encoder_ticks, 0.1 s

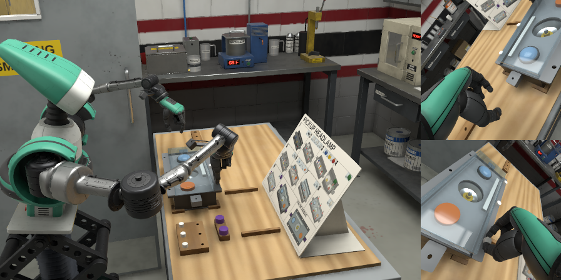R joints 98 36 -80 81 112 -73 -45, 551 -63 98, -1 -2 -100, 4 100 -2, 3, tips 15 33 124, 16 58 126, 6 45 63, -10 43 56, -22 42 51. L joints 76 94 -53 122 98 -63 0, 449 318 136, 1 0 -100, -87 49 -1, 22, tips 15 -21 124, 15 -73 125, 6 -43 74, -10 -40 66, -21 -39 59. Torso joints 208. Base. Camera 348 -1269 773, 14 91 -40, 99 -17 -3
3158,2460,1138,2969,3322,1223,1534,3,15,33,124,16,58,126,6,45,63,-10,43,56,-22,42,51,2908,3117,1445,3434,3169,1335,2044,22,15,-21,124,15,-73,125,6,-43,74,-10,-40,66,-21,-39,59,208,0,0,2048

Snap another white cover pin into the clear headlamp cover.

3148,2458,1135,2966,3317,1228,1528,0,16,49,119,19,43,120,6,44,63,-10,43,56,-21,42,51,2908,3113,1446,3431,3167,1333,2044,22,15,-21,124,15,-73,125,6,-43,74,-10,-40,66,-21,-39,60,208,0,0,2048
